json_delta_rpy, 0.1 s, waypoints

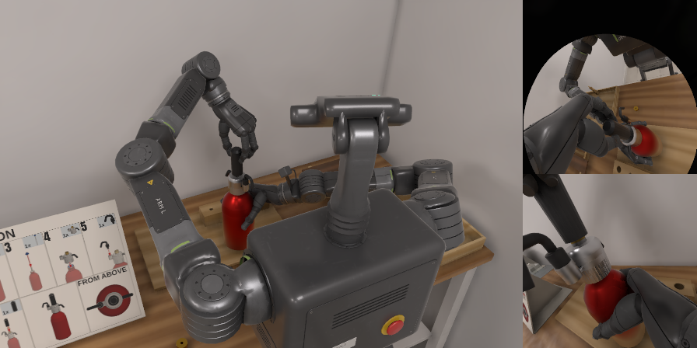R 453 3 121, -11 83 -55, 99 14 1, 90, tips 14 -2 125, 21 108 122, 4 98 127, -13 100 123, -28 99 105. L 458 -7 315, 0 -1 -100, 83 56 0, 21, tips 15 -28 124, 24 -65 126, 6 -63 124, -10 -43 56, -22 -42 51. Base. Camera -443 359 1002, 71 -34 -61, -43 -90 1

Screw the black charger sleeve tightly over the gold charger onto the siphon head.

{"right": {"position": {"x": 0.8, "y": 0.1, "z": -0.8}, "rotation": {"roll": -0.6, "pitch": 0.4, "yaw": 0.0}, "grip": 0.79, "thumb": {"thumb_x": 0.5, "thumb_y": 27.7, "thumb_z": 2.0}, "index": {"index_x": -0.2, "index_y": -8.6, "index_z": 3.1}, "middle": {"middle_x": 0.0, "middle_y": -18.0, "middle_z": 0.0}, "ring": {"ring_x": 0.2, "ring_y": -7.1, "ring_z": 0.9}, "little": {"little_x": 0.0, "little_y": -0.1, "little_z": 0.1}}, "left": {"position": {"x": 1.8, "y": -0.1, "z": 0.0}, "rotation": {"roll": 1.0, "pitch": -0.5, "yaw": 1.0}, "grip": 0.08, "thumb": {"thumb_x": -0.1, "thumb_y": 1.1, "thumb_z": 0.0}, "index": {"index_x": 0.2, "index_y": -1.0, "index_z": 0.0}, "middle": {"middle_x": 0.0, "middle_y": -1.1, "middle_z": 0.1}, "ring": {"ring_x": -0.1, "ring_y": -0.2, "ring_z": -0.3}, "little": {"little_x": 0.7, "little_y": 0.8, "little_z": 0.8}}, "base": {"forward": -0.3, "left": 0.5, "turn_left": 0.0}}
